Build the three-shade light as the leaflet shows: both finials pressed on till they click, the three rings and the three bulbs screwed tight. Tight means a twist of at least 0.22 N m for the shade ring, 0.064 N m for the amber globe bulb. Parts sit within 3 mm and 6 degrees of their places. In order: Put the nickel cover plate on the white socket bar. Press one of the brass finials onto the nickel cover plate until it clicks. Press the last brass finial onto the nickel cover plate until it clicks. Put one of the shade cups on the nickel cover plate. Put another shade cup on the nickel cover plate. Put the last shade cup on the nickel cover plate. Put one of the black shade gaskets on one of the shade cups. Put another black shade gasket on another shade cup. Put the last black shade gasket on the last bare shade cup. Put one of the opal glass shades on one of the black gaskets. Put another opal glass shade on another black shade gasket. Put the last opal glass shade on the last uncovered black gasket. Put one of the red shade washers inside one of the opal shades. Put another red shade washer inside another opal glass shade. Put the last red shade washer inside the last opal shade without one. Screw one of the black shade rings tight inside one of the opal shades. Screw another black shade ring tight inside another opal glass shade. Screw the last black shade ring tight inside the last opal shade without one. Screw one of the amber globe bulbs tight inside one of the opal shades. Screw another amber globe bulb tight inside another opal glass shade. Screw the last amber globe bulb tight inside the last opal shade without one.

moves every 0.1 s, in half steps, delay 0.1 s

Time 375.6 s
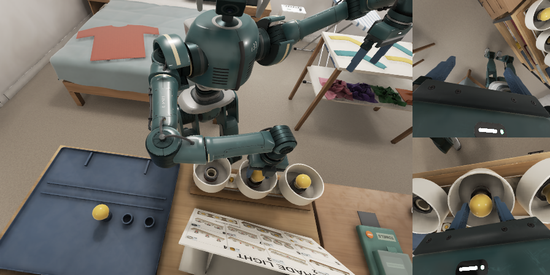C554 R554657324500600500600500508056e480606317 L631588392500600500412500453110e643567458

R500500500500388500500
R500500500502394502500
R500500500502432502500
hold
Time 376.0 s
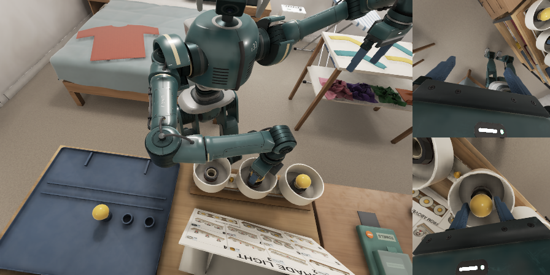C554 R554657324500600500566500576056e480605317 L631588392500600500412500453110e643567458

hold
hold
R500500500500500500497
hold
hold
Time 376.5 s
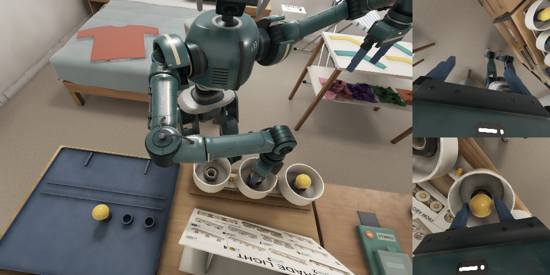C554 R554657324500600500562500578053e480605317 L631588392500600500412500453110e643567458

R500500500500500500497
hold
R500500500500500500497
hold
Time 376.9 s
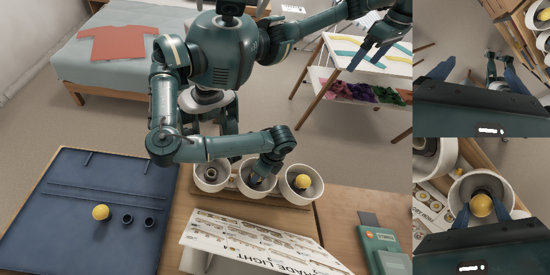C554 R554657324500600500562500578048e480605317 L631588392500600500412500453110e643567458

R500500500500500500497
hold
R500500500500500500497
R500500500498526500500
R500500500498570500500
R500500500498600498500
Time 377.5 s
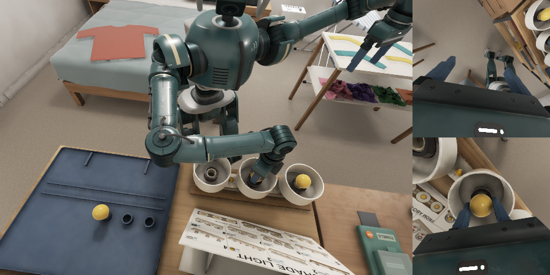C554 R554657324500600500567500574047e480605317 L631588392500600500412500453110e643567458

R500500500498612498500
R500500500500614498500
R500500500500614498500
R500500500498614498500e502496500
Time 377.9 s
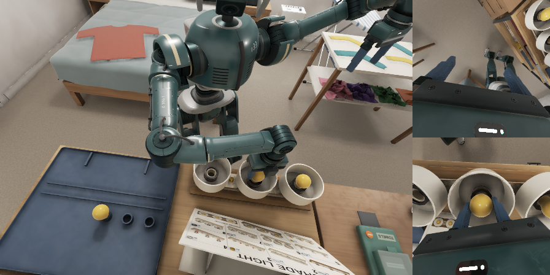C554 R554657324500600500600500494047e480606317 L631588392500600500412500453110e643567458

R502500500498614498500
R502500500498612496500
R502500500498612496500
R502500500498614498500
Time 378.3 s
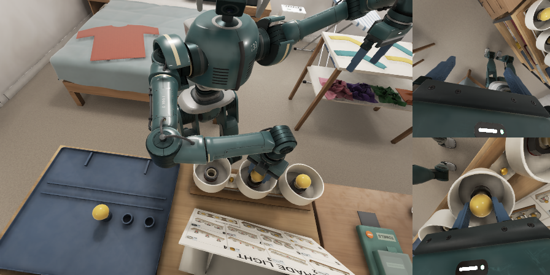C554 R554657324499600500570500429047e480606317 L631588392500600500412500453110e643567458

R502500500498614498500
R502500500498612496500
R502500500498612496500
R502500500498614498500
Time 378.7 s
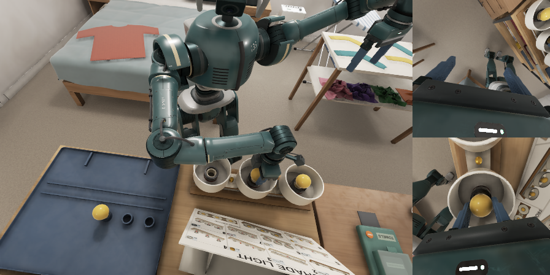C554 R554658324500600500494500400047e480608317 L631587392500600500412500453110e643567458

R502500498498614498500
R502500498498614498500
R502500498498614498500
R500500500498614498500
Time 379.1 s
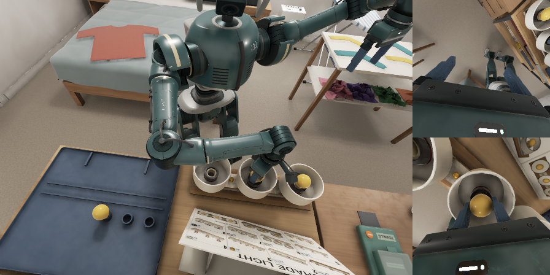C554 R554658324500600500422500437047e480609317 L631587392500600500412500453110e643567458

R500500502498614500500
R500500502500614500500
R502502502500614498507
R502502502498616500500
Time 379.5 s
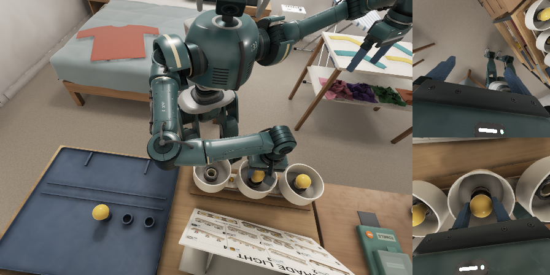C554 R554658324500600500401500515048e480611318 L631588392500600500412500453110e643567458

R502500500498616500500
R502500498498590498500
R500500498498544498500
R500500498500514500500
